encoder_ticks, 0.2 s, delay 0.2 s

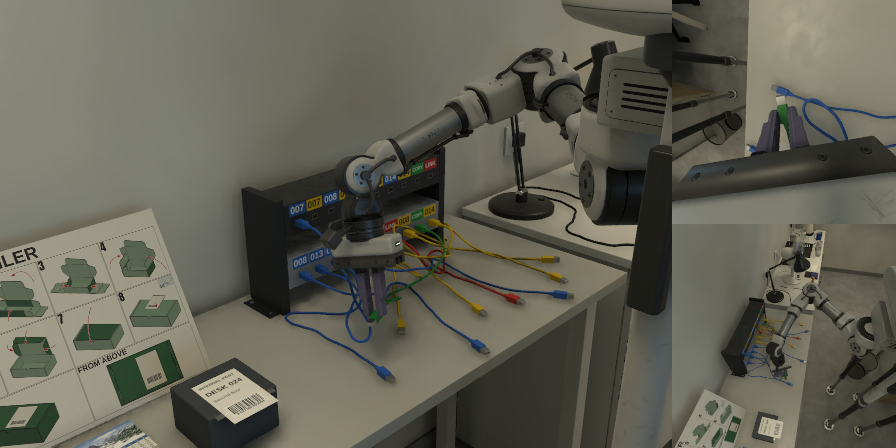R joints 43 102 -107 119 -69 69 136, 587 125 873, -28 11 -96, 90 38 -22, 13. Torso joints 664. Camera -183 848 1457, 71 -60 -38, -65 -76 -3
2533,3211,832,3406,1265,2831,3596,13,664

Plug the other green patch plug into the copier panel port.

2586,3246,915,3383,1314,2964,3300,0,664
